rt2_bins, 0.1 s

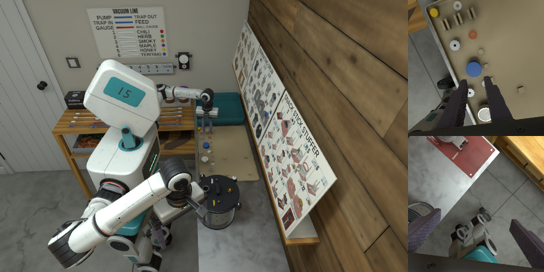R 359 -338 1294, 0 0 -100, -72 -70 0, 128. L 317 492 992, 0 -1 -100, 100 -2 0, 30. Base. Camera 481 -702 1997, -11 75 -66, 99 15 -1

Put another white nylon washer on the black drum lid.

0 128 128 128 128 128 128 0 126 145 120 128 128 130 195 128 128 128
